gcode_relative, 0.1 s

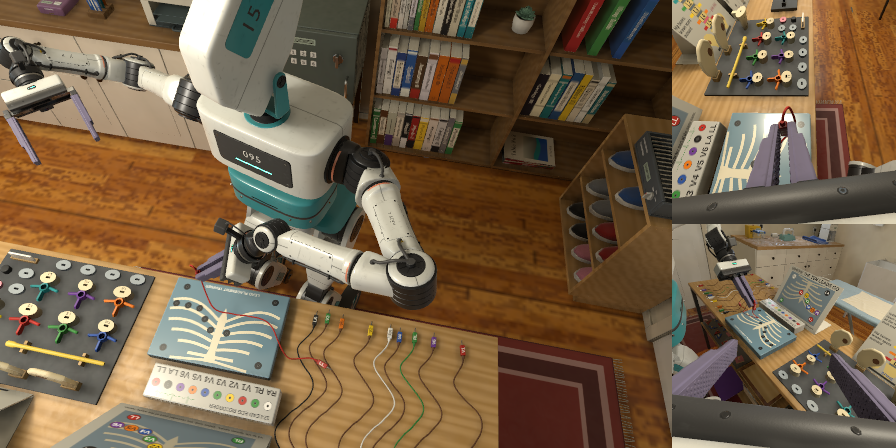R 309 -431 352, 42 79 -44, 88 -47 0, 128. L 377 -19 198, 33 -63 -70, -89 -47 0, 11. Base. Camera 639 459 1145, -48 -24 -84, -47 88 2

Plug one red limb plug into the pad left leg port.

T2 G91 G1 X0.2 Y-16.0 Z-15.0 A0.0 B0.0 C0.0 S0.3
